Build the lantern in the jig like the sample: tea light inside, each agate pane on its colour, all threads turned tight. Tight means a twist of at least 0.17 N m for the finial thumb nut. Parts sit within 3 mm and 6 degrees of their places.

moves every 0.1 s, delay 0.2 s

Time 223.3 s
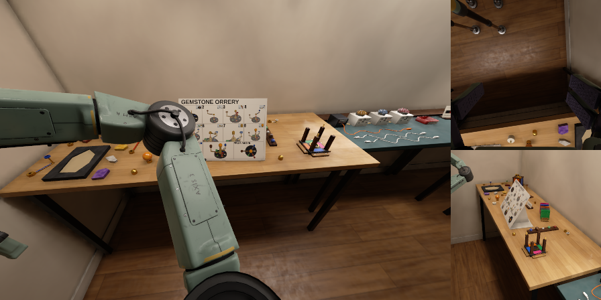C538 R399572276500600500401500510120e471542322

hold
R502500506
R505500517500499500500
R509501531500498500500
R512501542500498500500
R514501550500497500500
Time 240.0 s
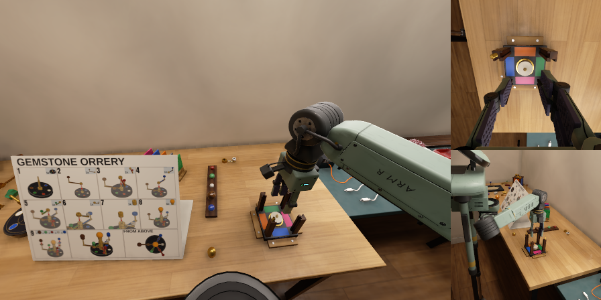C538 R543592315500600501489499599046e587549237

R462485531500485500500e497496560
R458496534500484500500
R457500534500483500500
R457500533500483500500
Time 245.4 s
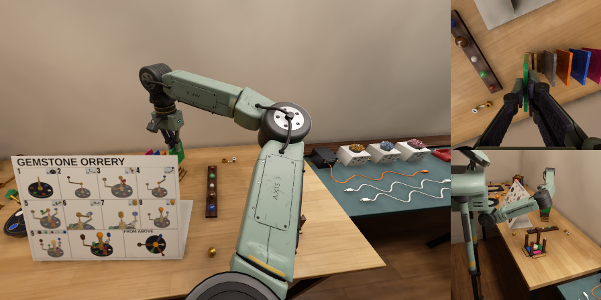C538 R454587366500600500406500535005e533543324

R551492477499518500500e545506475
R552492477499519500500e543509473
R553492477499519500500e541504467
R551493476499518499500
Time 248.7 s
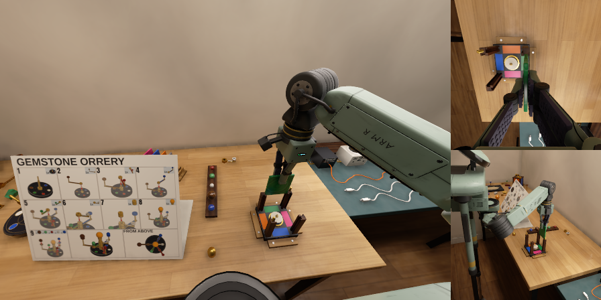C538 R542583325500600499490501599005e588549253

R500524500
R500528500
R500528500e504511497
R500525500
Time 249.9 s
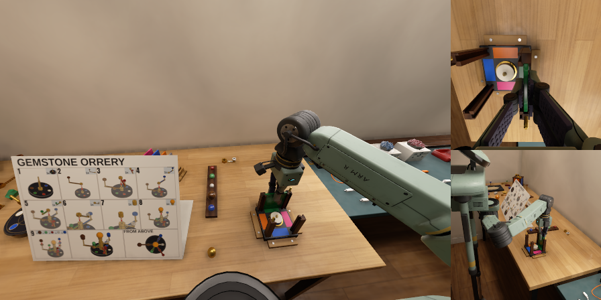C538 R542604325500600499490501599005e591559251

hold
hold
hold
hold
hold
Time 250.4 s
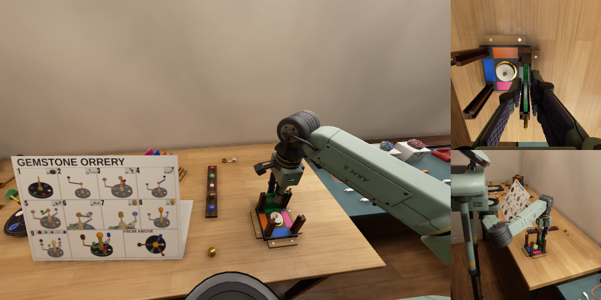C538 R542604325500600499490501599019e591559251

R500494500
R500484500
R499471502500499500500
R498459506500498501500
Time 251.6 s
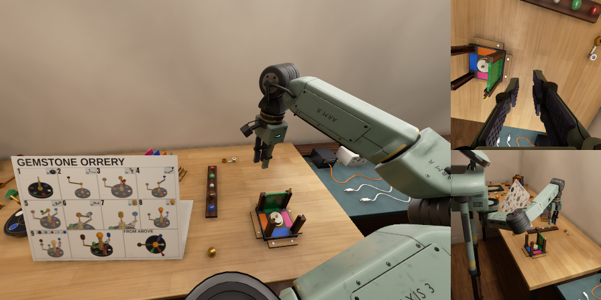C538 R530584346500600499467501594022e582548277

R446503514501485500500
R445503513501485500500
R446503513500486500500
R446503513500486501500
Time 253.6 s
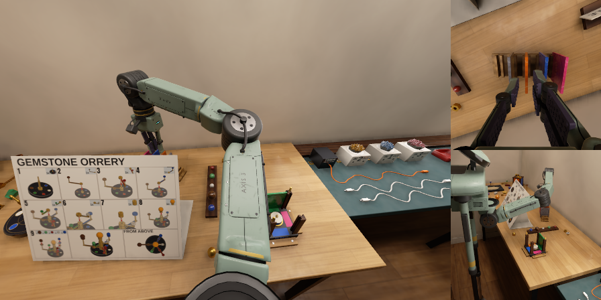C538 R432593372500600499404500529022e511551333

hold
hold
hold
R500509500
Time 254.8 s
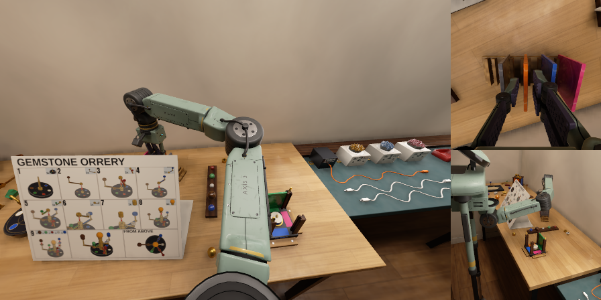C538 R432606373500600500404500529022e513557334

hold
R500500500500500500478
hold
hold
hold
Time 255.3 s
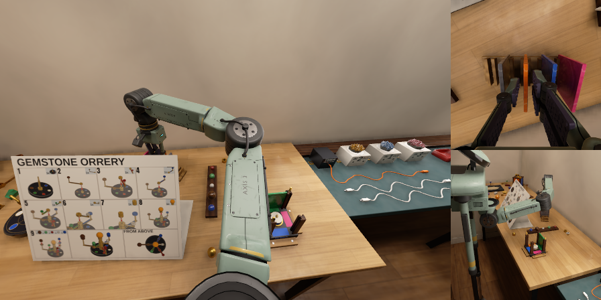C538 R432606373500600500404500529018e513557334

hold
hold
hold
hold
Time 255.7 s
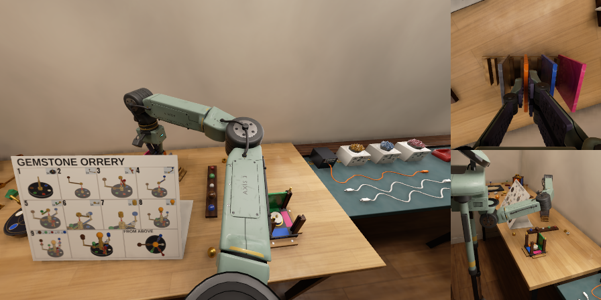C538 R432606373500600500404500529006e513557334

R500498500
R500489500
R500477500
R501462499
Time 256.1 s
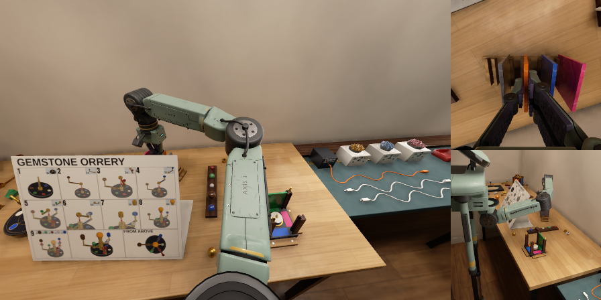C538 R432605373500600500404500529005e513557334

R503452498
R509447494500499499500
R518453489500498499500
R530461483500496500500
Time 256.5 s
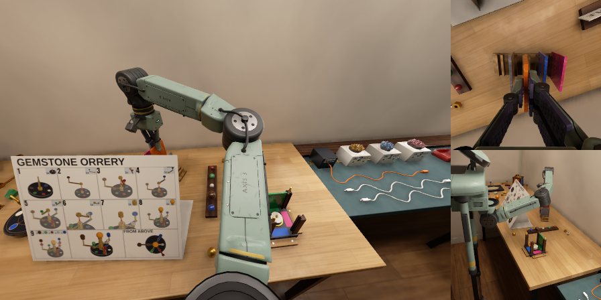C538 R432591372499600500404499529005e511550332

R540472477499495500500
R545485474499495500500
R548493472499495499500
R547498472499495499500e548499481
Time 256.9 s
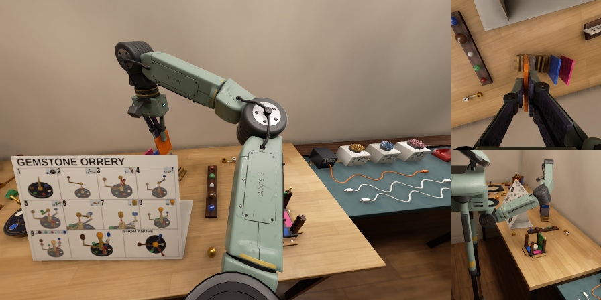C538 R446573364500600500403499523005e521542327

R548499472499495500500
R548498472499495500500
R549498471499494500500
R549498471499494499500
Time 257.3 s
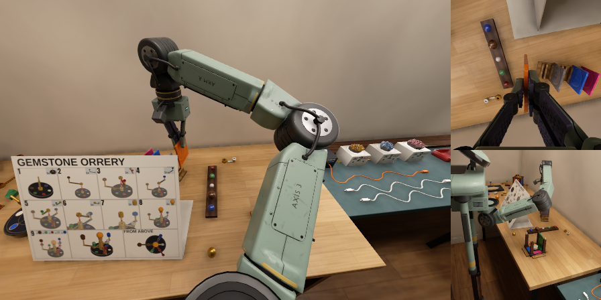C538 R466572352499600501401499516005e542542319

R548498472499494499500e541503466
R548499472499495499500e540498459
R548498471499495500500e538502457
R548498472499495500500e535501452
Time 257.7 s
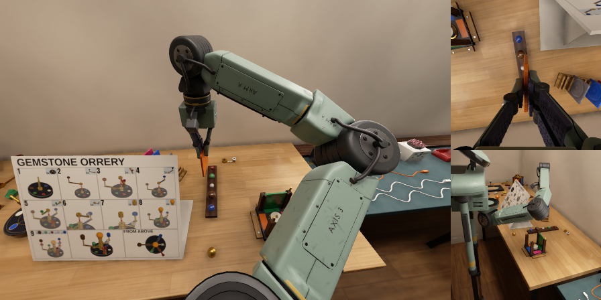C538 R487571340500600501400500507005e561545307

R548499472499495500500e531496445
R548498472499494499500e528497442
R548497471499494499500e523497440
R547498472499495500500e519500439
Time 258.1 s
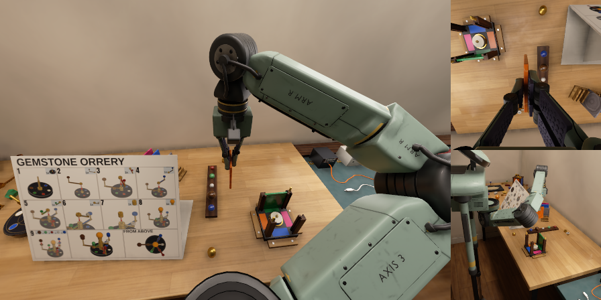C538 R508570328500600501400500499005e577544286

R545500473499495500500e515503441
R538508478499496500500e510504447
R527517485500497499500e507507461
R514521492500498499500e505510480
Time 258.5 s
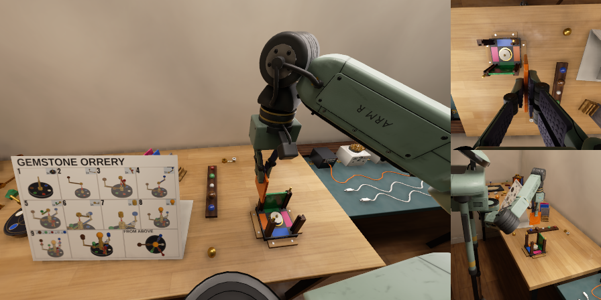C538 R527570316500600500400500491005e585545260

R505520497e505511491
R501515500
R500510500
R500504500
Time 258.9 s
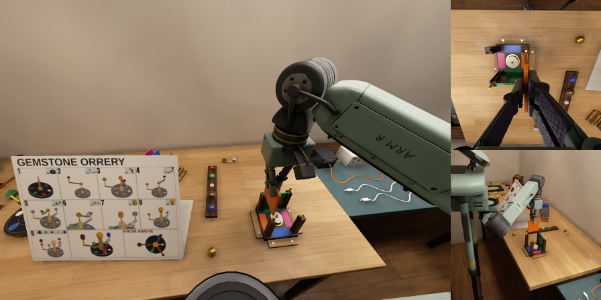C538 R532577313500600500401500489005e588549249

hold
hold
R500500500
R500502500500500501500
R500503500
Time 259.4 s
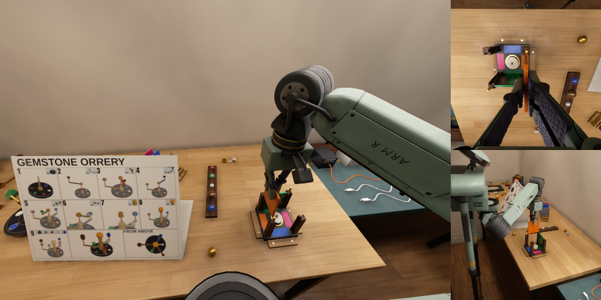C538 R533580313500600500401500489005e588550249

R500504500
R500505500
R500504500
R500503500
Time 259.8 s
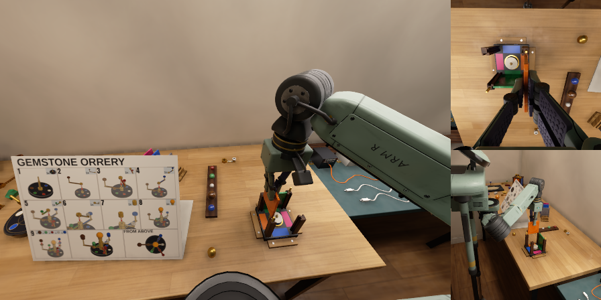C538 R533581313499600500401499489005e589551249

R500502500
hold
hold
hold
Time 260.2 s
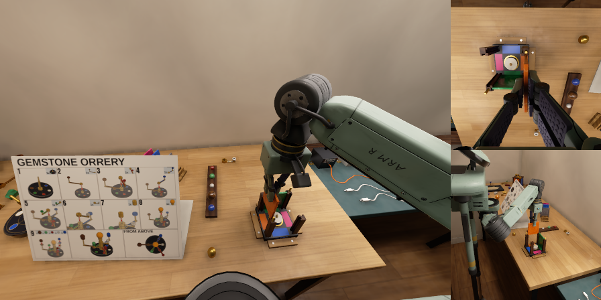C538 R533583313499600500401499489005e589552249

R500508500e498495493
R500517500e497492486
R500525499e499499489
R500528500500500501500e503508494
R500528500
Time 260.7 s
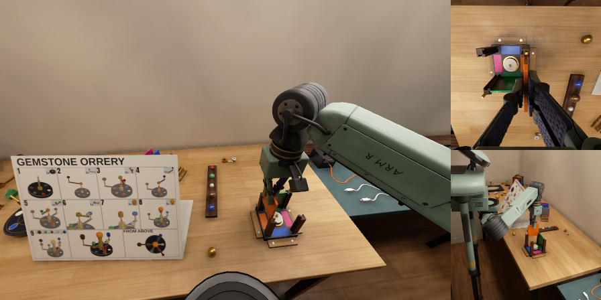C538 R533587313500600500401500489005e588550246

R500526500
R499521500
R499516500
R500510500
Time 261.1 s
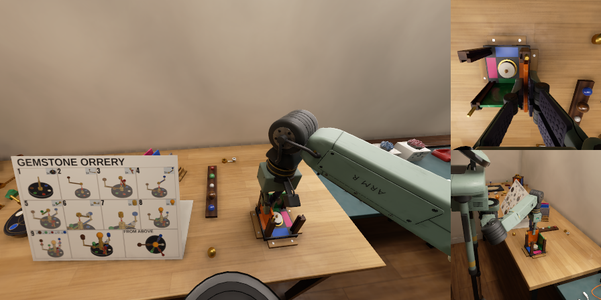C538 R533600313499600500401499489005e590555245

R500506499
hold
R500500500
hold
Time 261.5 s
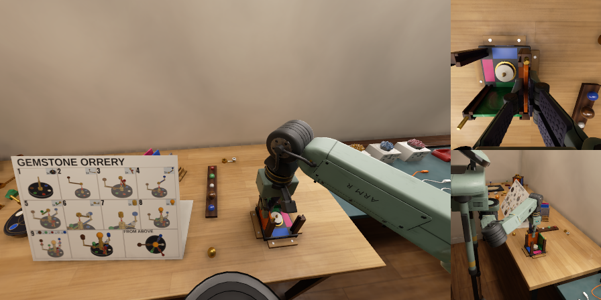C538 R532604313499600500401499489005e591558245

hold
R500500500500500500516
hold
hold
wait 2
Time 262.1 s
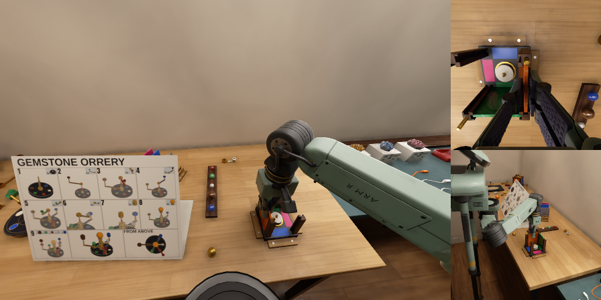C538 R532604313499600500401499489009e591558245

hold
R500494500
R500483500
R499469501e495483501
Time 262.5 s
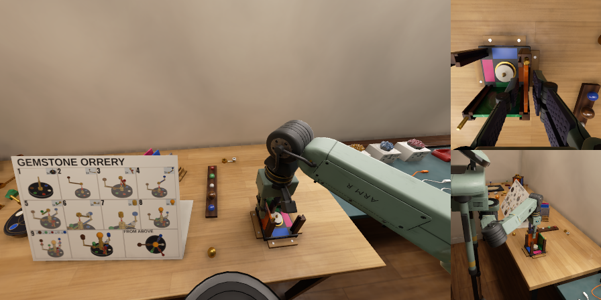C538 R532604313499600500401499489022e591558245

R498456502e492475503
R492450506500501500500e489470511
R483452513500502500500e487469524
R472461522499503500500e488477544
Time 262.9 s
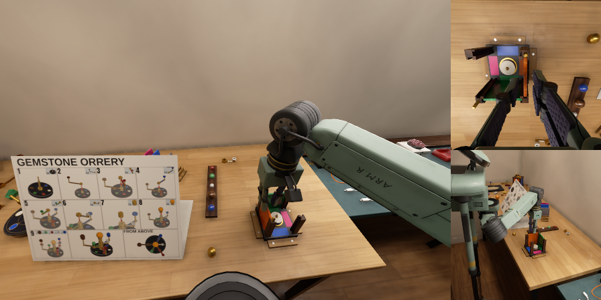C538 R532594313499600500401499489022e589551245

R462476530499504500500e484479554
R456490534500505500500e480479553
R455499535501505499500e479489557
R454503535501505499500e477495558
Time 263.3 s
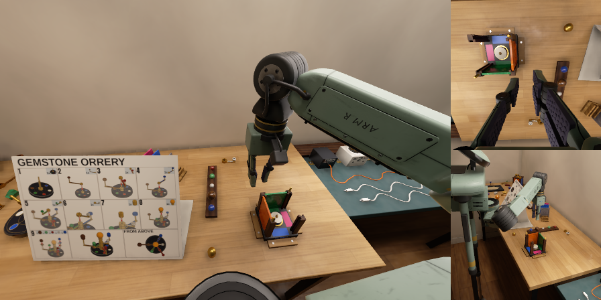C538 R524576320499600500400499493022e583541261

R453505535500505500500e474502560
R452505534501506500500e470502556
R451506533501506500500e468507555
R451506531501505500500e465504548
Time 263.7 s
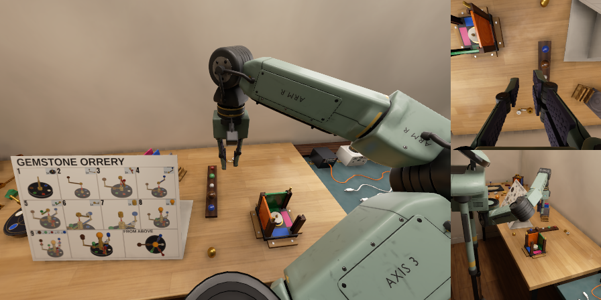C538 R502575336500600499400500501022e573537285

R450507530501505501500e461501542
R450508529501505501500e459508542
R448509528501505500500e456510540
R448510527501505500500
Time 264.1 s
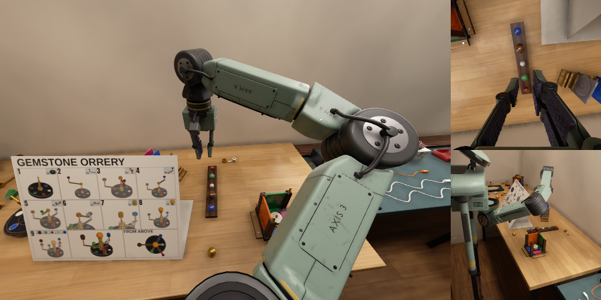C538 R484577348500600499400500508022e557538306

R448510524501505500500
R447510523501506501500
R446511522501506501500
R446512522501505500500
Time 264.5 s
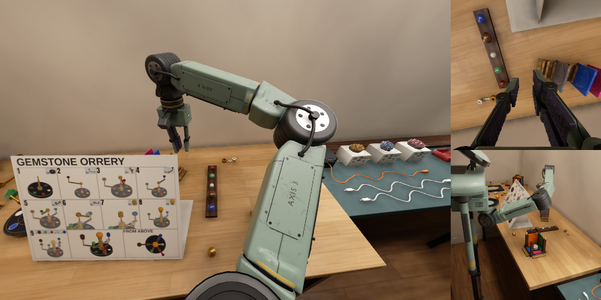C538 R463580359500600499401501515022e538540320

R447512522501505500500
R450512520501505500500
R458514517501504500500
R469516512501503501500
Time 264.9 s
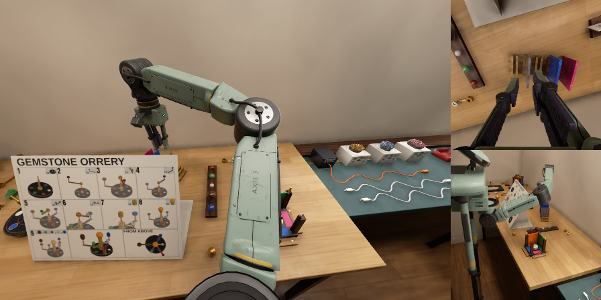C538 R438585370500600499403501524022e515543329

R481519508
R491518504
R497514502
R500508500
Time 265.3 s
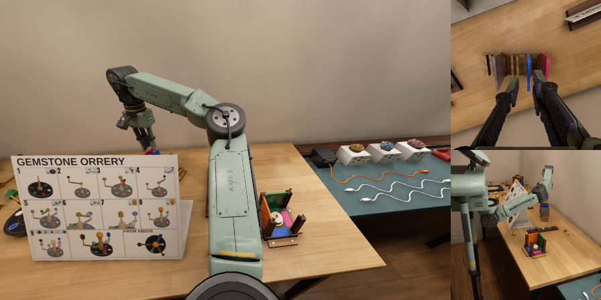C538 R424591375500600499404500528022e501547331

R500503500
hold
hold
hold
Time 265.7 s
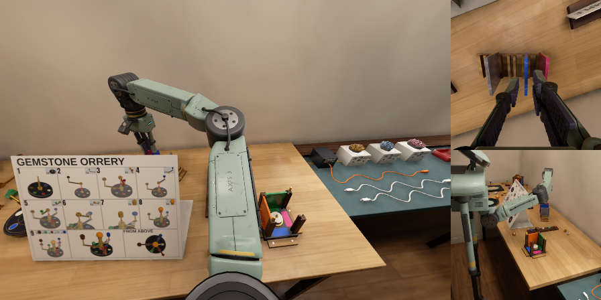C538 R423595375500600500404500528022e501549332

R500510500
R500520500
R500523500
R500520500
R501514500
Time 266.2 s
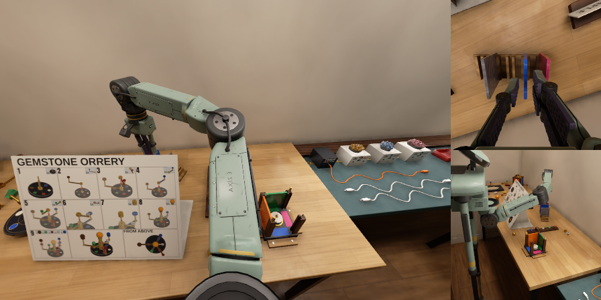C538 R423599375500600500404500528022e502550333

R501509500
hold
R499501500
hold
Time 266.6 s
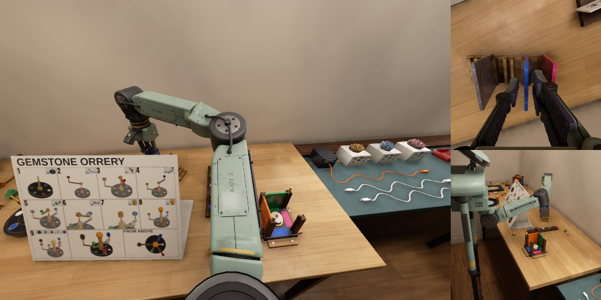C538 R423605375500600500404500528022e503553334

hold
R500500500500500500478
hold
hold
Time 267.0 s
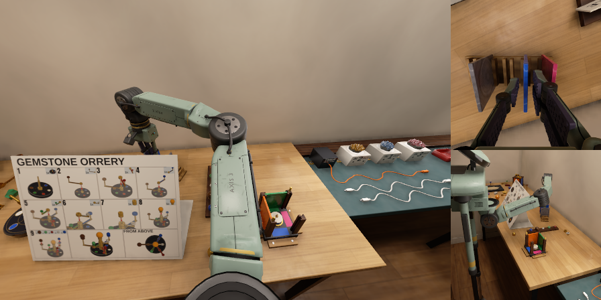C538 R423606375500600500404500528022e503553334

hold
hold
hold
hold
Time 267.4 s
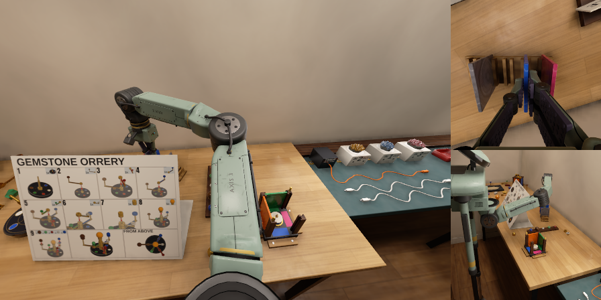C538 R423606375500600500404500528006e503553334

hold
R500498500
R500489500
R500477500
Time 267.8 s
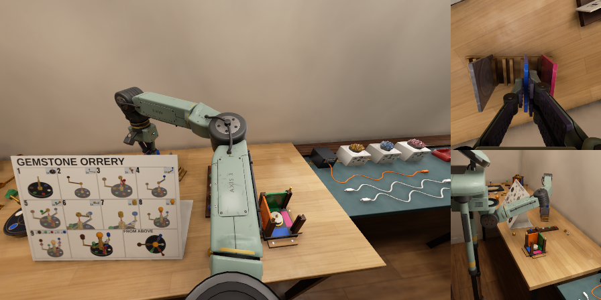C538 R423606375500600500404500528005e503553334

R502463499
R505454497500501499500
R514452492500504499500
R523457486500507500500
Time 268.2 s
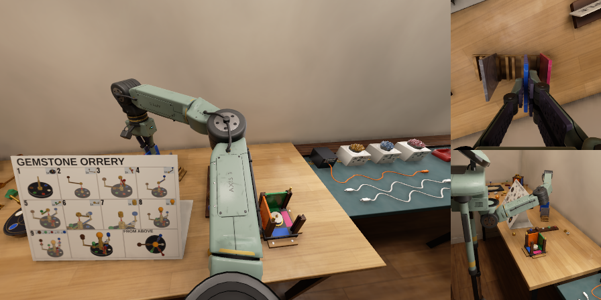C538 R423597375500600500404500528005e502550332

R535469480500510500500e537476487
R543481475500512500500e547487489
R547491472499513500500e552499491
R547496472499513500500
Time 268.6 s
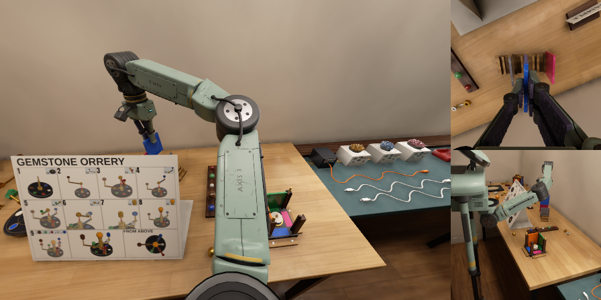C538 R430580371500600500406500535005e510540328

R548496472499513499500
R547496472499513499500
R548497472499513500500
R548497472499513500500
